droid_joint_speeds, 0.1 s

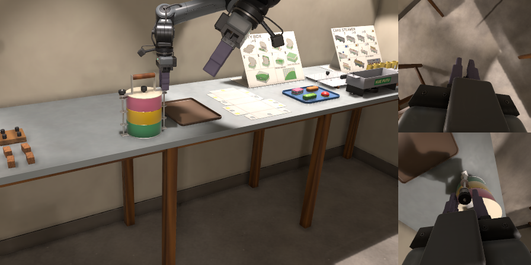R joints -13 35 6 89 -72 -53 -104, 299 -430 986, 0 0 -100, 11 99 0, 34. L joints 73 64 -96 136 -62 -52 115, 411 246 1239, 56 0 -83, -47 -83 -31, 14. Torso joints 751. Base. Camera 777 1030 1469, -37 -84 -41, -92 38 4

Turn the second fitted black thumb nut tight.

[0.00, 0.00, 0.00, 0.00, 0.00, 0.00, 0.00, 1.00, 0.00, 0.00, 0.00, 0.00, 0.00, 0.00, 0.00, 0.85, 0.000, 0.000, 0.000, 0.00]
